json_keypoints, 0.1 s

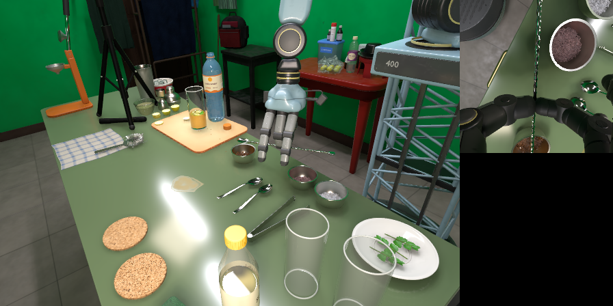R 508 -142 73, 15 13 -98, 87 46 20, 0, tips 0 -12 159, 30 95 176, 0 7 160, -30 95 176. Camera 1013 353 475, -47 -72 -51, -82 57 -7
{"arm": {"points": [490.0, -157.2, 191.0, 499.8, -146.5, 71.4, 517.2, -137.4, 75.3], "thumb": [0.0, -12.3, 158.8], "index": [30.3, 94.6, 176.4], "middle": [0.0, 6.7, 160.4], "ring": [-30.3, 94.7, 175.9]}}

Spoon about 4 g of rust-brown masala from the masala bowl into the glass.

{"arm": {"points": [489.5, -169.1, 211.0, 501.1, -163.1, 91.3, 518.5, -154.1, 95.1], "thumb": [0.0, -2.1, 153.6], "middle": [0.0, -16.2, 140.5], "ring": [-30.3, 95.5, 175.4]}}
